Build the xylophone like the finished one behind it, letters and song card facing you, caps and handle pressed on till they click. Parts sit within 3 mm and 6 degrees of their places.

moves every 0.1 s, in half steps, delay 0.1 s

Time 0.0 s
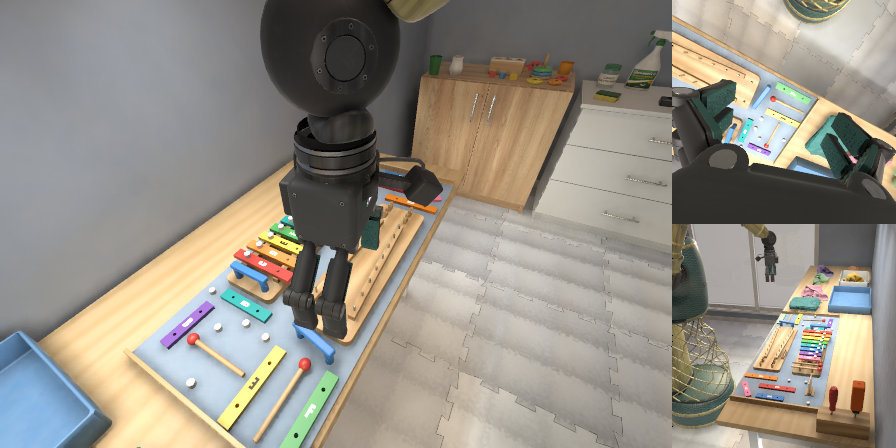C540 R500569305499600500466500406112e594437322

hold
B503500495
B511500481
B522499464
R497502506 B531499450
R499502507 B536498441
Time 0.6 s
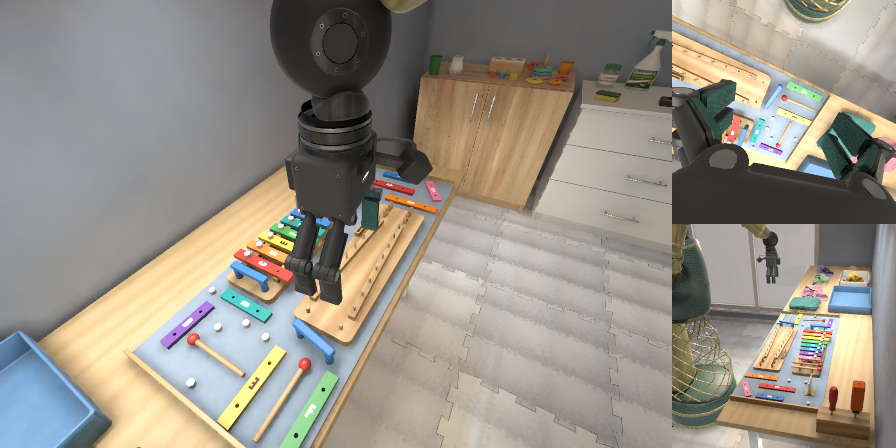C540 R500568318499600500459500409112e594437327

B538498436
B537498439
B532498448
B524499461
B514499479
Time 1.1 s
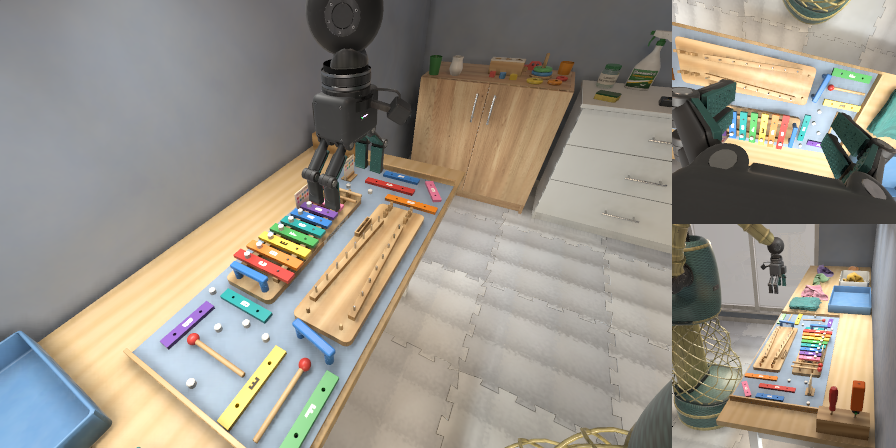C540 R504569357499600500440499420111e598437345

R501498494
R499498493
hold
hold
hold
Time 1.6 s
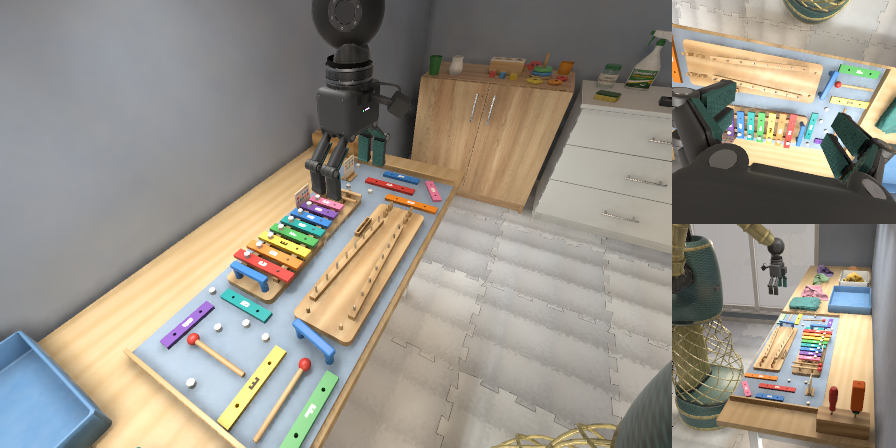C540 R504569360499600500438500421112e598437347

hold
hold
hold
hold
E508500
E529500
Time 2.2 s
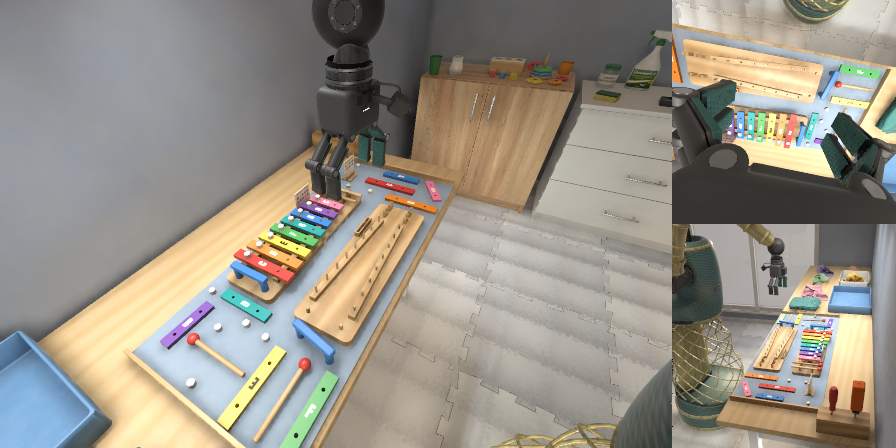C540 R504569360499600500438500421111e598437347

E554500
E566500
E556500
hold
hold
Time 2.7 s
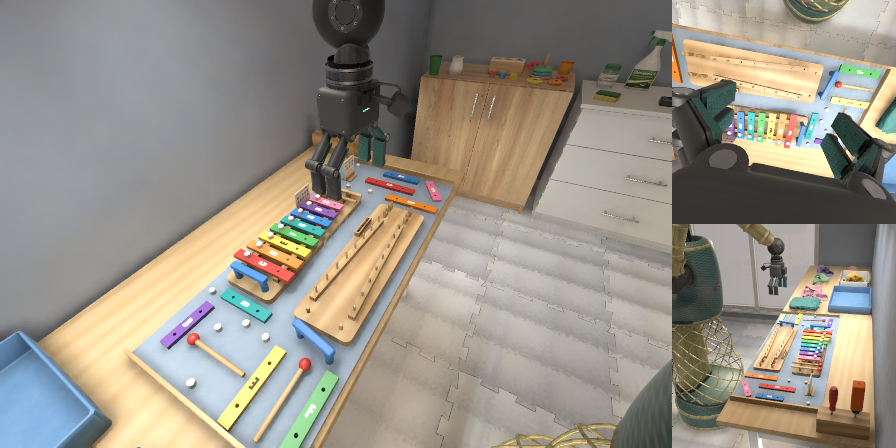C540 R504569360499600500438500421112e598437347

hold
hold
hold
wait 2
R502500507500500500460
R506500520500500500460
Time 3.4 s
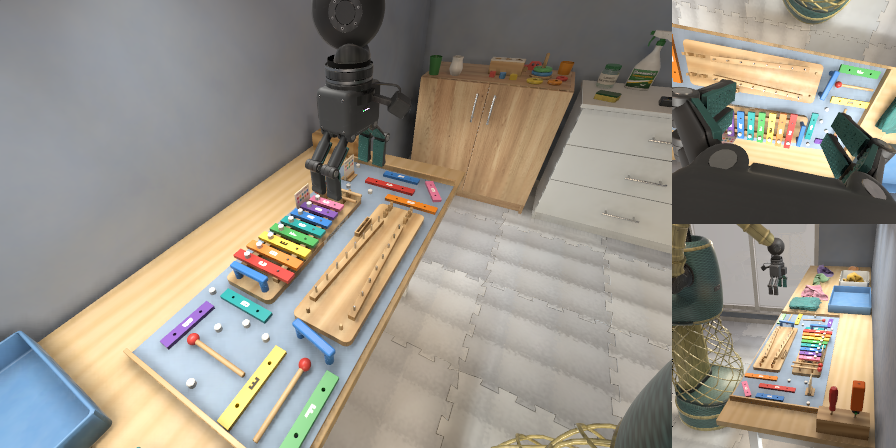C540 R504569360499600500438500421112e598437347

R517500549500498500460
R526500578500496500460
R534500605500496500469
R538502620500496500500e539520569
R538510623e537524572
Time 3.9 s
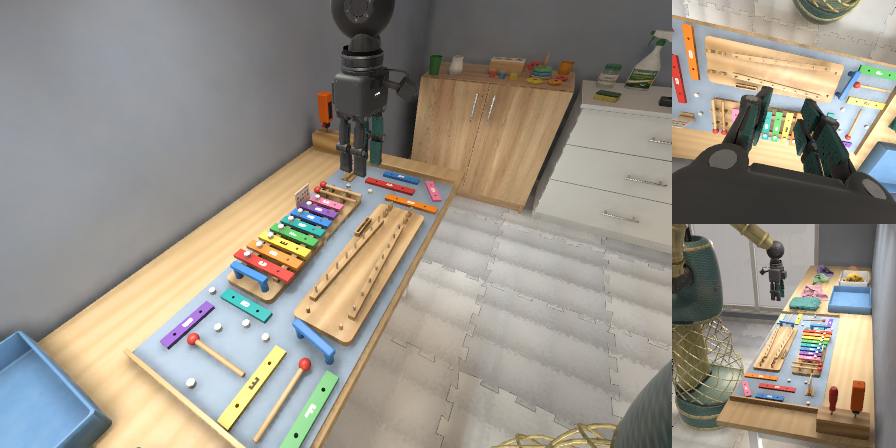C540 R511569380499600500440499420040e604439356

R540526624501496499500e527530571
R538554623501496499500e513542575
R538582623501496499500
R539604626503496500500
R539614626501496501500
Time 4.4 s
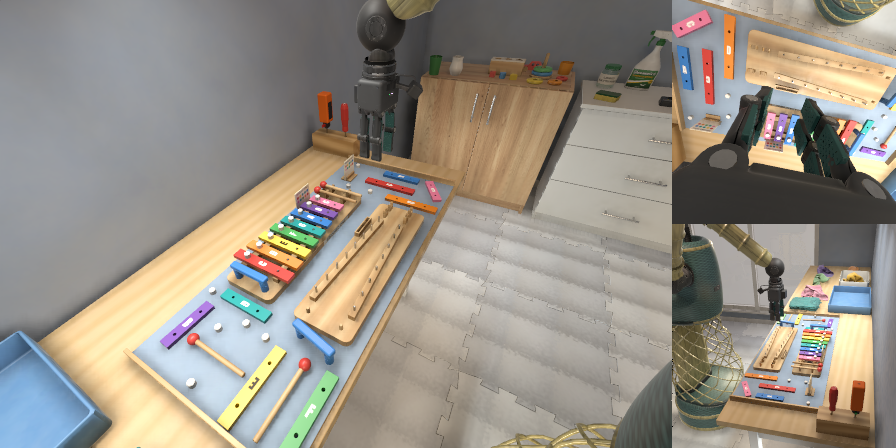C540 R521583414500600499443499418040e610450378

R540618624501496501500
R540618624503496500500e496588589
R540616624503496500500e498596588
R538614620501496501500
R534602608501496501500
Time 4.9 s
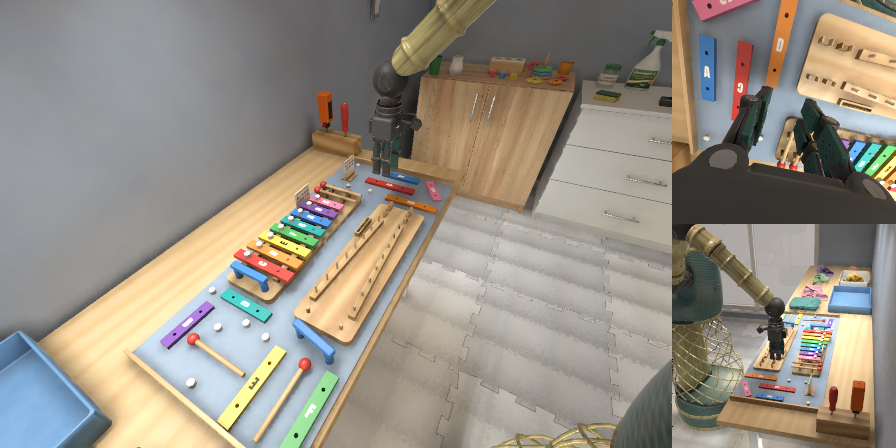C540 R533614448500600499446499416040e609473402

R529586592503496500500
R518556560
R508528529
R499506510
hold
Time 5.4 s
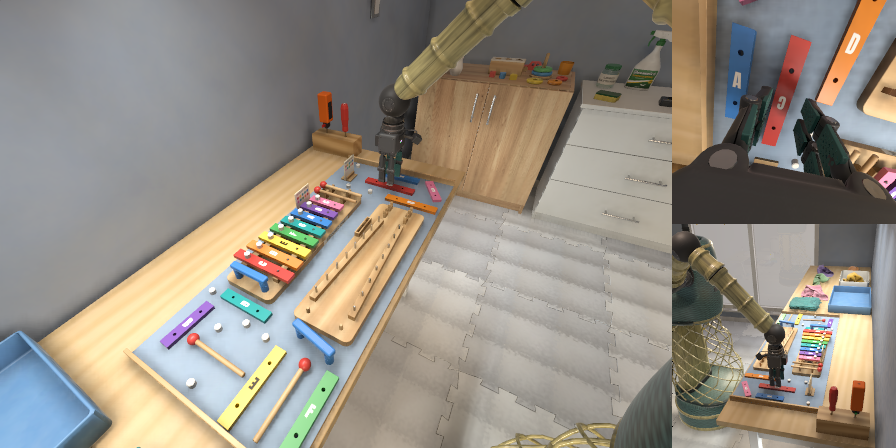C540 R539631466500600499448500415040e609491415

hold
hold
hold
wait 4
R497498497
hold
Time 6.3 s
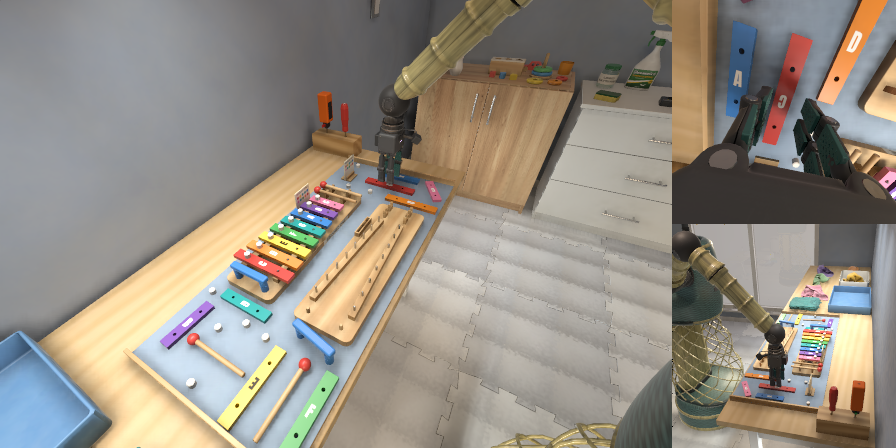C540 R538631466500600500448500415040e609491415

hold
hold
R504512501
R506526503
R504534501
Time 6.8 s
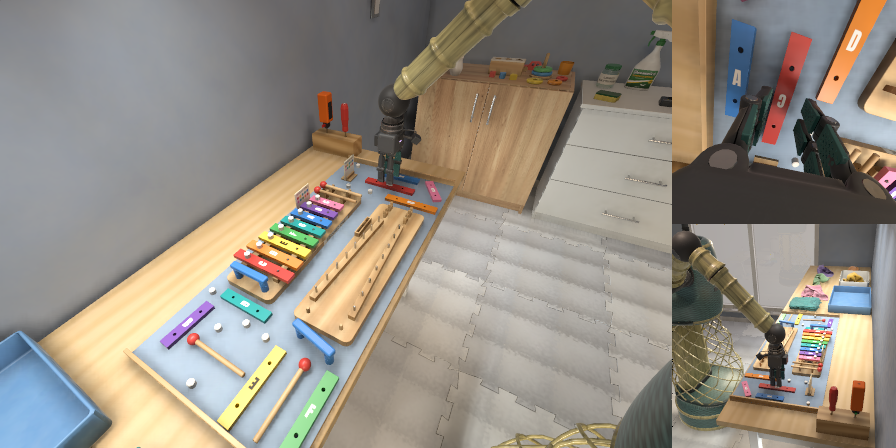C540 R538632466500600500448500415040e608491415

R501532501
R500522500
R500512497
hold
hold
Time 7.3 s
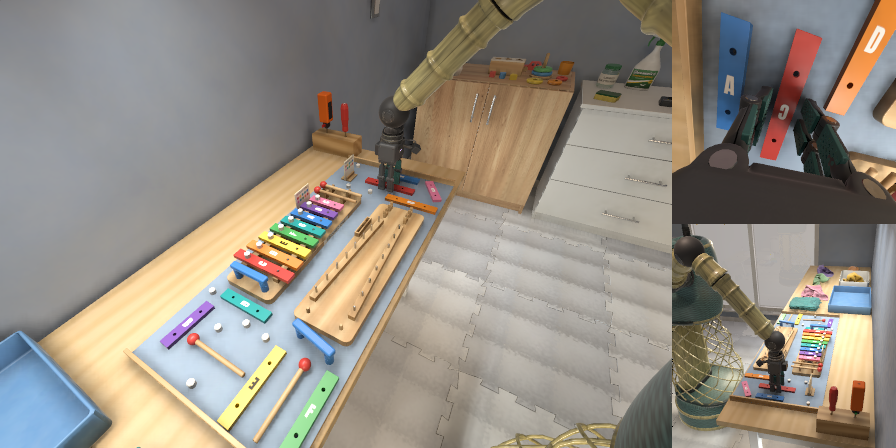C540 R539639466500600500448500415040e606495417

R500498500500500500480
hold
hold
R499498499500500500492
hold
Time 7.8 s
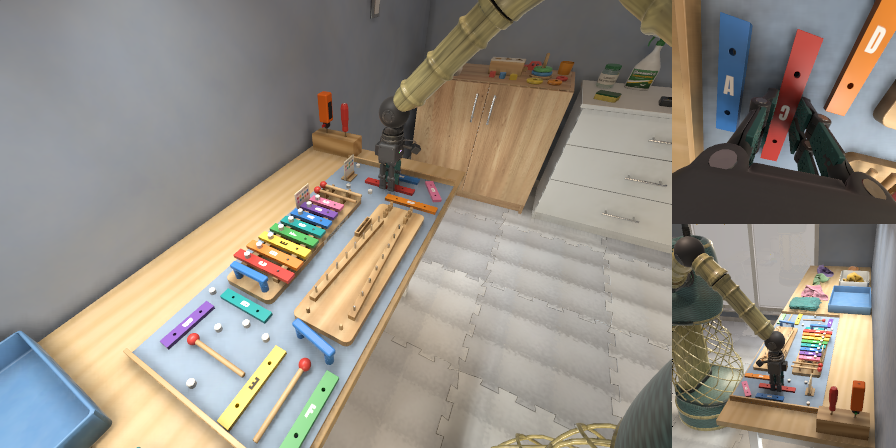C540 R539639467500600500448500415025e606496417

hold
hold
R498486496e508494500
R497470489
R489440465
R478420439
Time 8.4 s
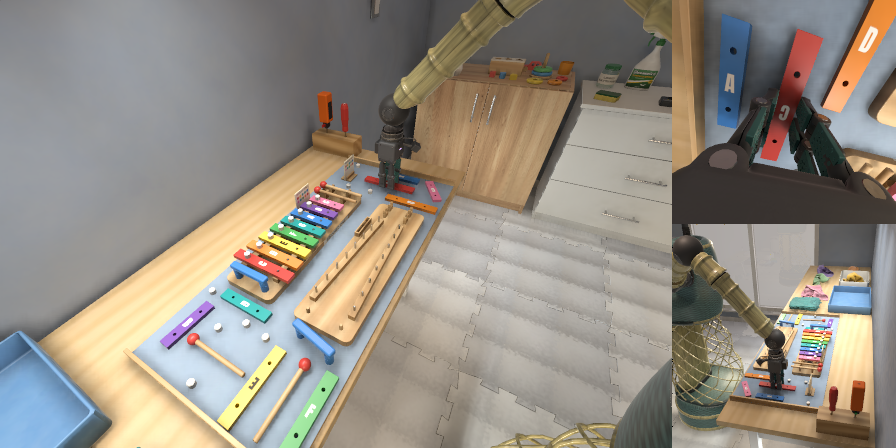C540 R538636466500600500448500415025e608494416

R466424411
R459448391e474438449
R458476384e463452452
R458494384e454462452
R456498383e447468451
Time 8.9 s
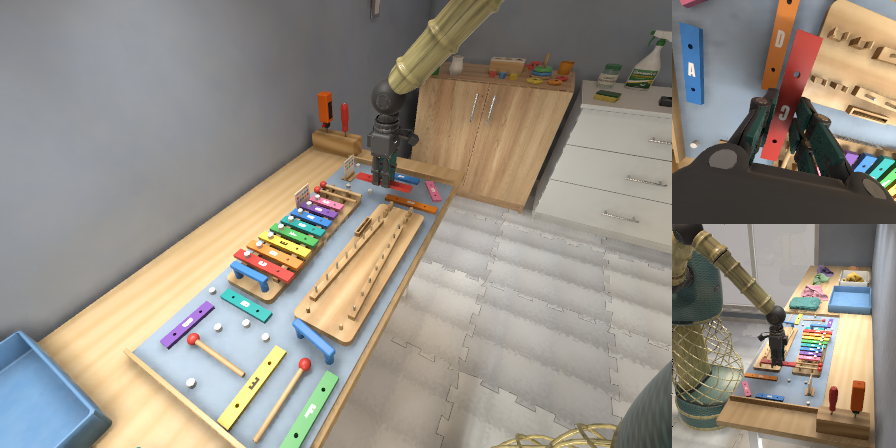C540 R529621441500600501448500415025e603476403

R456498380e446470447
R457498381e444472445
R457500381e444476443
R456500383e444478440
R458500384e445482438
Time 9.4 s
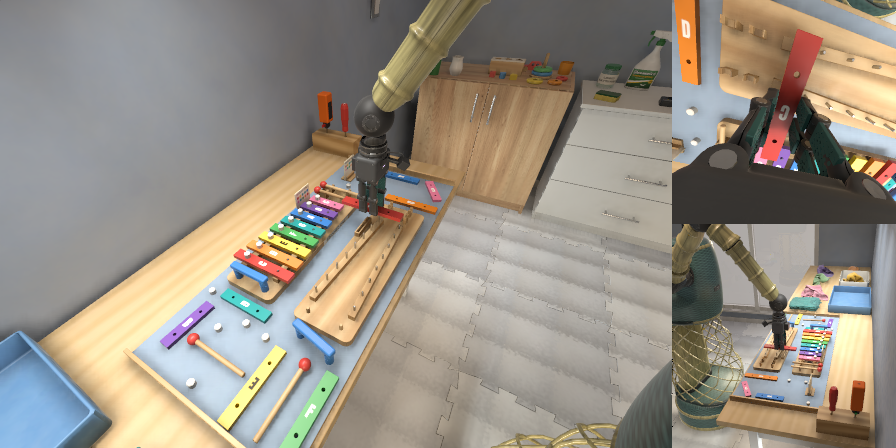C540 R518621410500600500448500415025e587468387

R458498384e445482436
R458498384500498500500e445486435
R456500383e447488434
R458500384e449492431
R456498386e452494428
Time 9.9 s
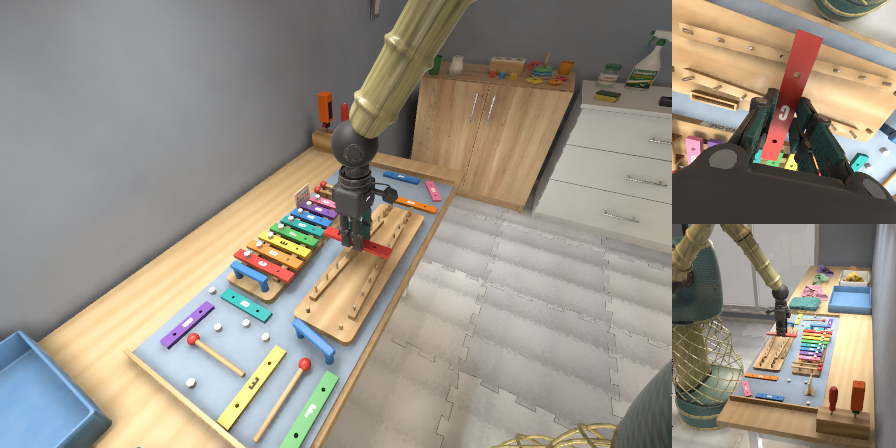C540 R506621378500600501449501414025e571463369

R458498390
R465502405
R475508427
R484512458
R494512483
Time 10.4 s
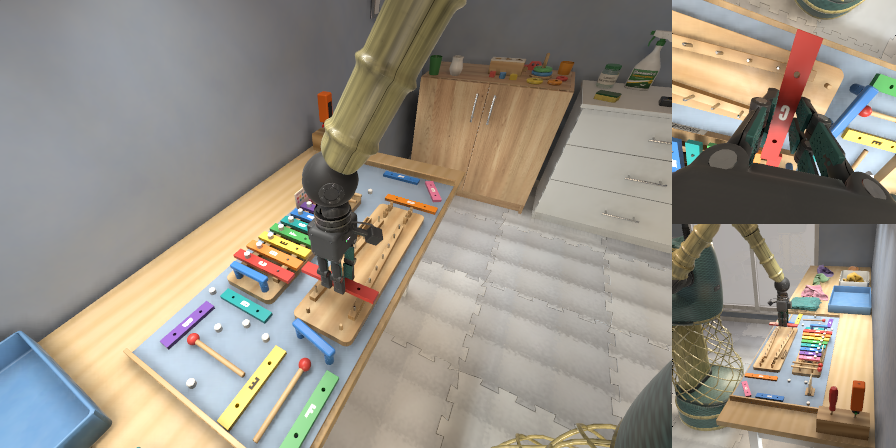C540 R496622350500600501449501414025e559462350

R498508496
hold
hold
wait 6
R501500501
hold
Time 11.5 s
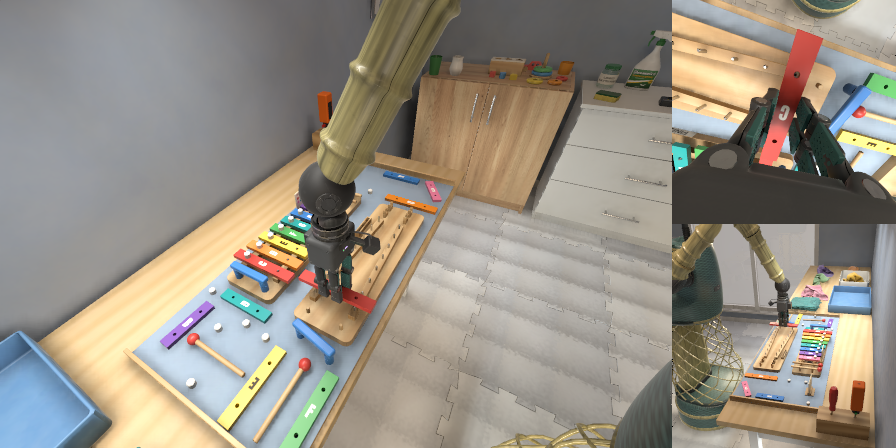C540 R495624348500600500449500414025e557463349

hold
R500500500
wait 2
R496502499
R491504497
R494506497
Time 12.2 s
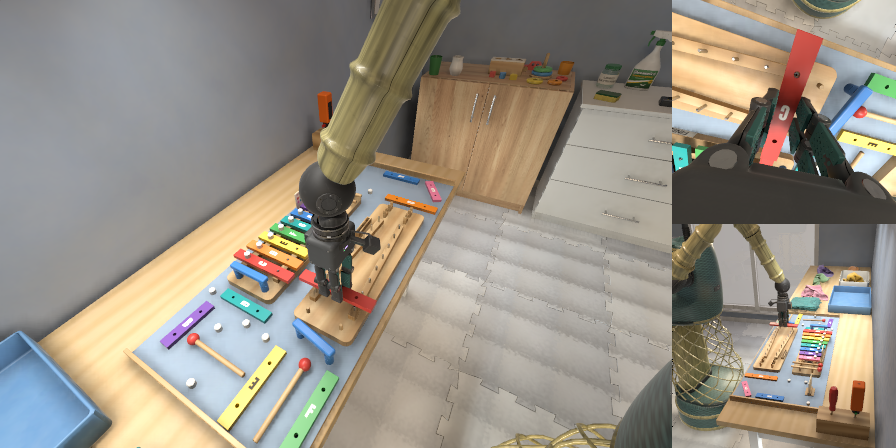C540 R495624349500600500449500414025e557464349

R499508499
R500510500
R500512500
R500512500
R500510500
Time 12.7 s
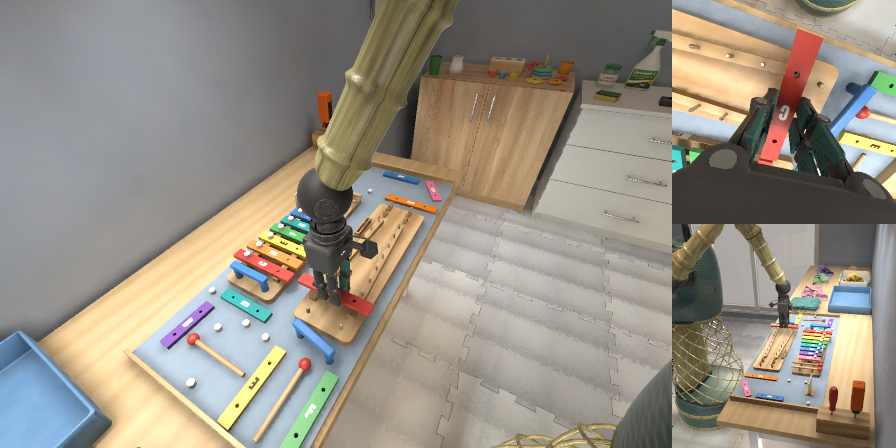C540 R494627348500600500449500414025e555466349

R500508500
R500510500
R500512500
R500510500
R500510500
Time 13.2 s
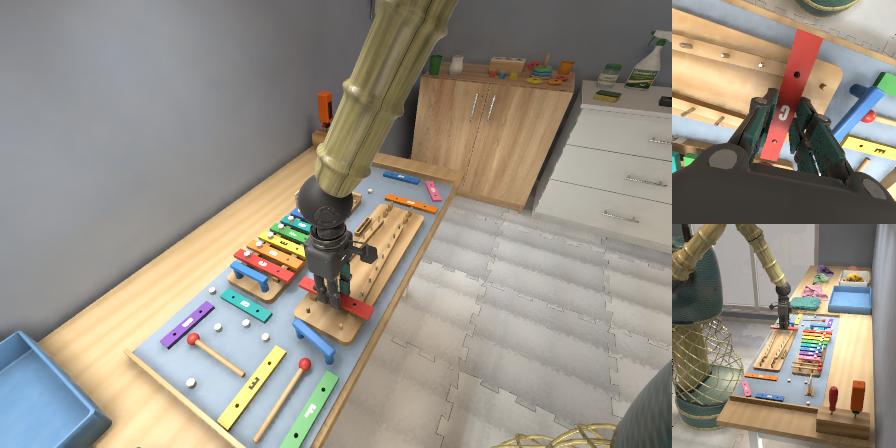C540 R494630348500600500449500414025e553467349

R501510499
hold
R500502500
R500500500 B500500500
hold
hold
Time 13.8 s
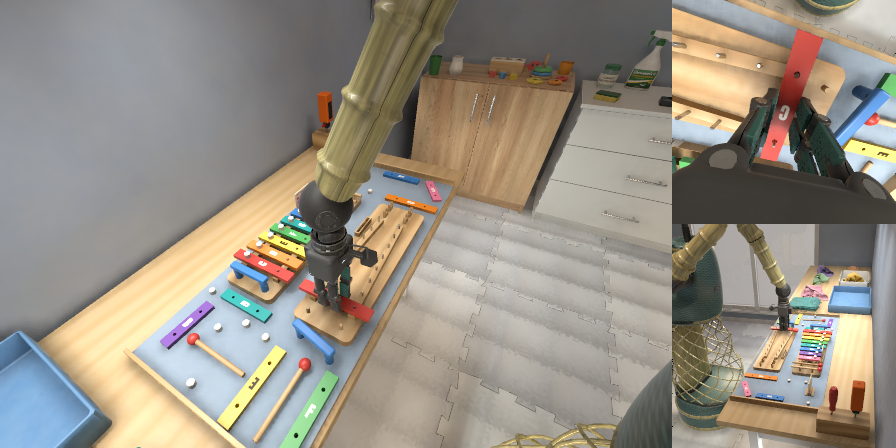C540 R494632348500600500449500414025e552469349

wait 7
R500500500500500500510
R500500500500500500503
R500494500
R500482500
R502470504500496500500
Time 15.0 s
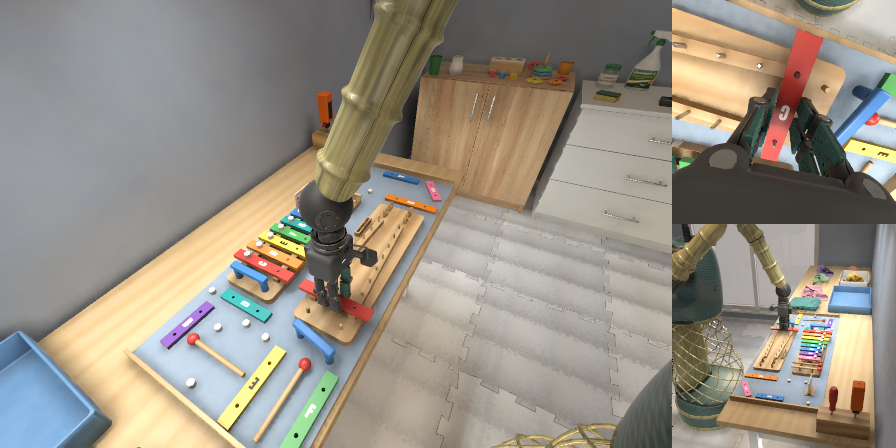C540 R494631348500600500449500414028e552468349

R509460514500484500500
R521460533500466500512
R538476562499440499500
R553494584497418500500
R560500597499406501500
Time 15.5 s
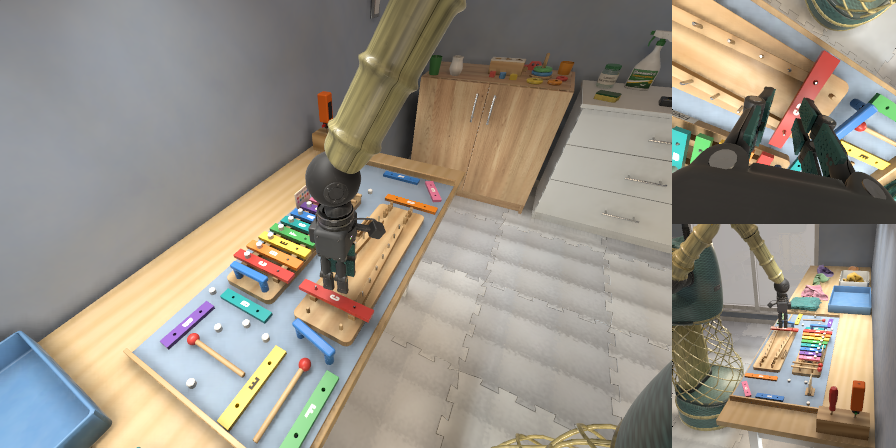C540 R499622356500600500473501404040e563464359

R563500600500402500500e601528632
R562498598500402500500
R560500600500402500500
R560502597500404500500
R559500596500406500500
